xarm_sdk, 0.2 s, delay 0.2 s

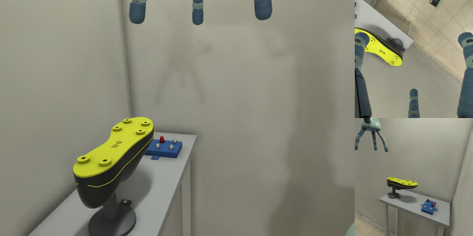R 345 -3 392, 0 0 -100, 0 100 0, 142, tips 0 -82 147, 71 41 147, -71 41 147. Base. Camera 350 329 368, 8 -94 -34, -100 -7 -3
arm.set_servo_cartesian([345.4, -3.1, 392.1, -180.0, 0.0, -180.0])
arm.set_gripper_position(850)
arm.move_thumb(0.0, -81.8, 146.7)
arm.move_index(70.7, 40.8, 146.7)
arm.move_middle(-70.7, 40.8, 146.7)
base.move(0.0, 0.0, 0.0)

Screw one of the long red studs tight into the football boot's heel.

arm.set_servo_cartesian([361.4, -36.4, 380.9, -180.1, 0.0, -180.5])
arm.set_gripper_position(721)
arm.move_thumb(0.0, -67.8, 147.0)
arm.move_index(58.0, 33.5, 147.1)
arm.move_middle(-58.0, 33.5, 147.2)
base.move(0.3, -0.2, 0.0)
